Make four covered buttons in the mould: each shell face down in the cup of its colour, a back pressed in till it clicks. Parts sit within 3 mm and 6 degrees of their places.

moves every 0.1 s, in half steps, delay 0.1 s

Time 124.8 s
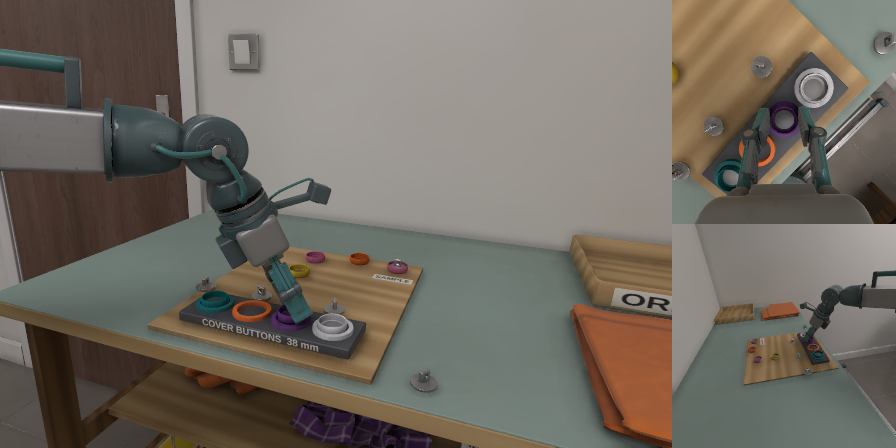C516 R488565382538591518542500409037e444511361

hold
hold
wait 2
R500494500
R500486502
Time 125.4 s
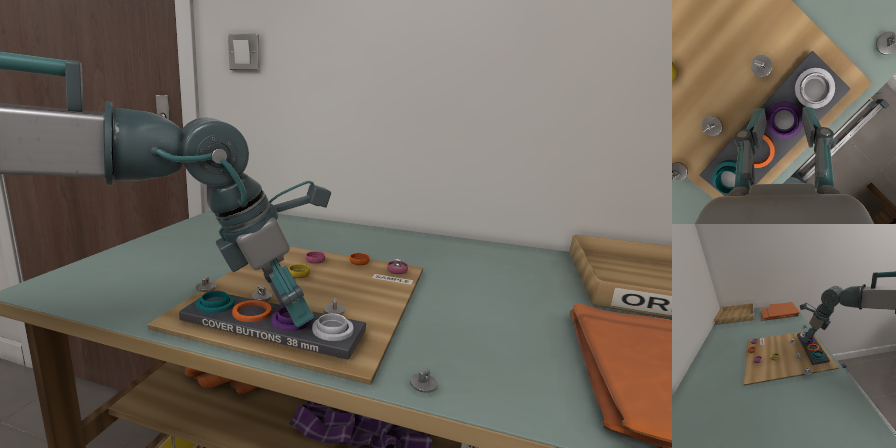C516 R488566382538591518543500410048e444512361

R505476518
R514472537500498500500
R526476566500494500500
R536482590500490500500
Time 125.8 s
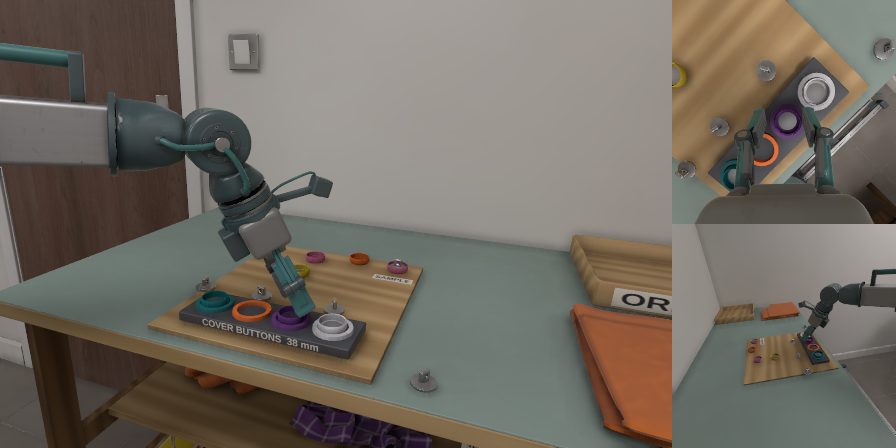C516 R489562384538591518543500410048e445509363

R543488607500490500500
R548492619502488500500
R550496625502488498500
R550498627502488498500
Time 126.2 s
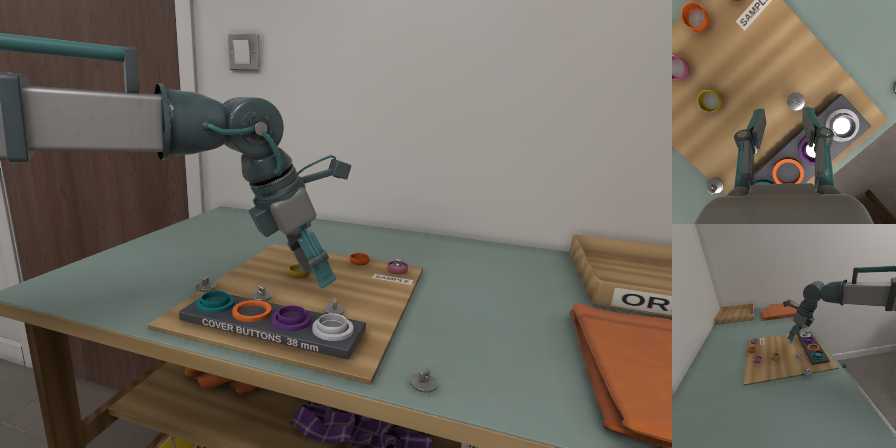C516 R496560401537591520548500412048e453507378

R550500627500488500500
R550504627500488500500
R550508627500488500500
R548512623502488500500
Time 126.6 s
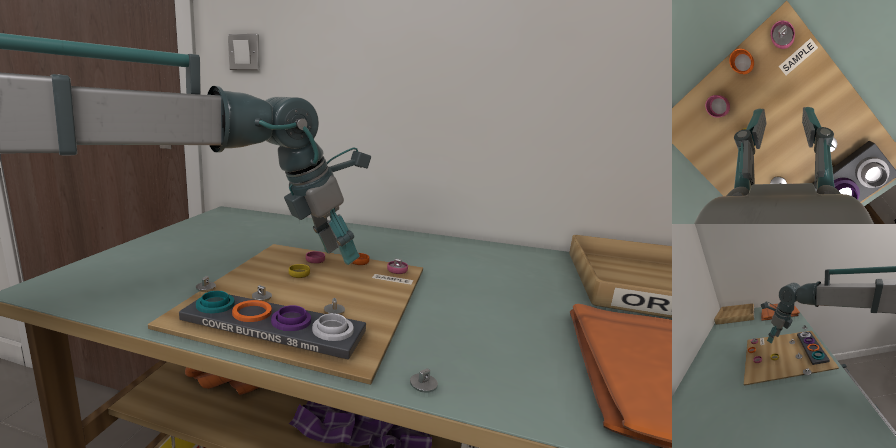C516 R505560424536590523554500416048e464507397

R541514606502490500500
R533514584502492500500
R522514557
R512514535
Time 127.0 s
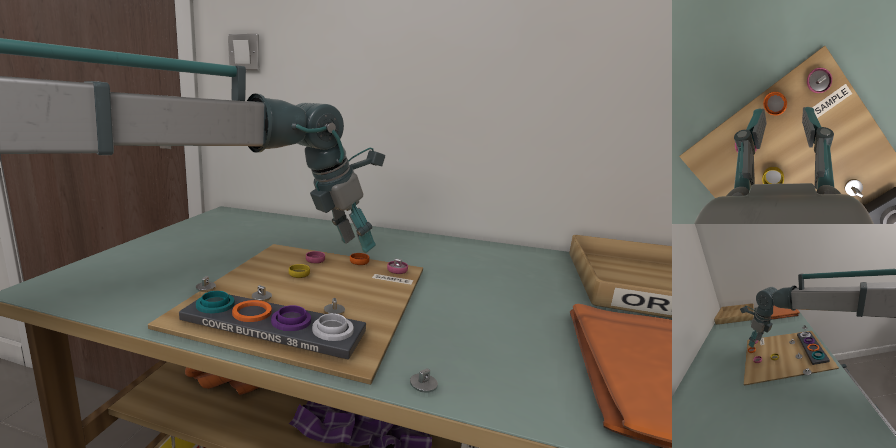C516 R512562443534590525559500419048e473510413

R507510516
R502506506
hold
R500502500
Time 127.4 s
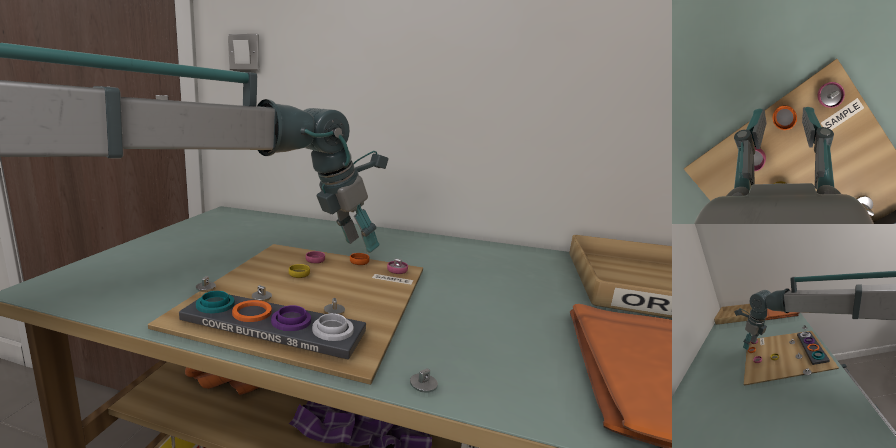C516 R514564447534590526560500420048e475511417

hold
hold
R500510500
R500522500
R500528500
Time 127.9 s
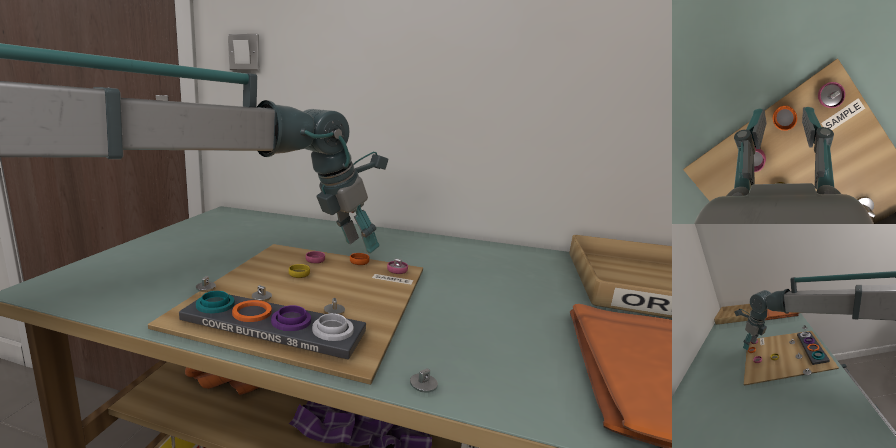C516 R514565447534590526560501420048e475512417

R500526500
R500518498
R500512500
hold
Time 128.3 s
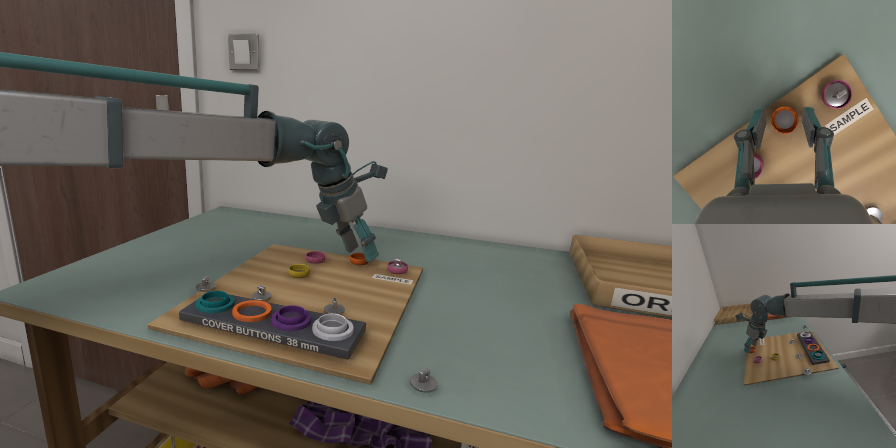C516 R514569447534590526560500420048e475516417

hold
R500500500500498498486
hold
hold
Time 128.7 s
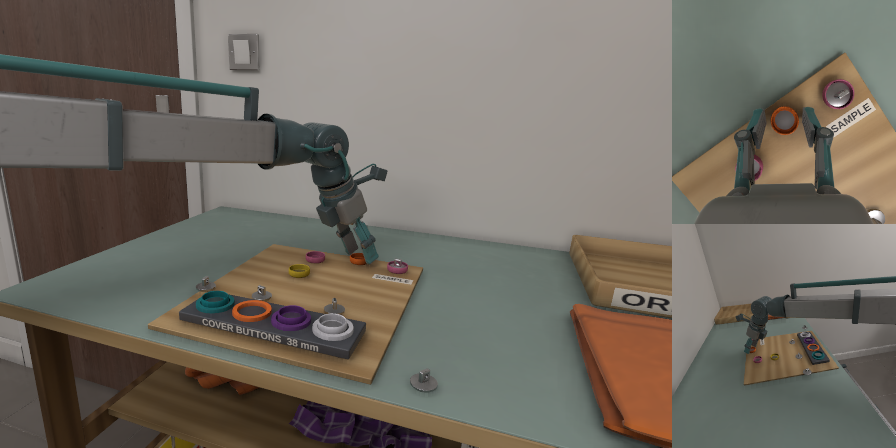C516 R514570447534590526560500420047e475516417

hold
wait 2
R500494500
R500486498
R493474488500502502500
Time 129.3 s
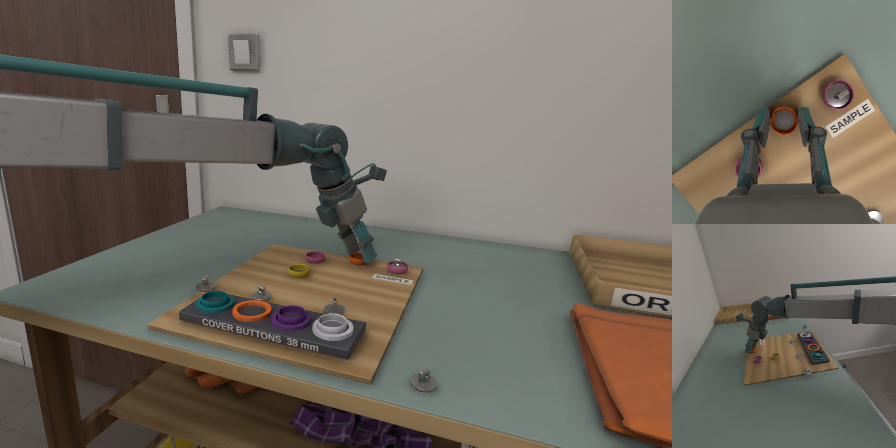C516 R514570447535590527561500421037e474516417

R484466475
R469462454500504500500
R456466433498506500500
R445470415498506500500
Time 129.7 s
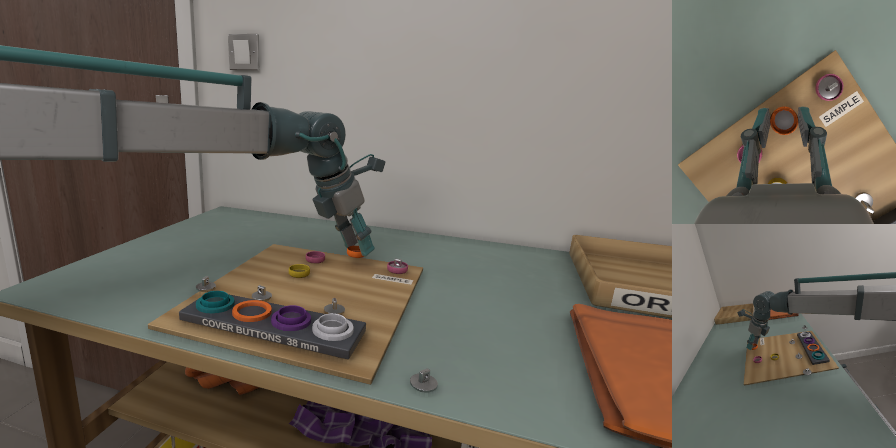C516 R512564443535590526560500420037e472512414

R438474406500506500500
R434480402500508500500
R432484400500508500500
R433488398500508500500
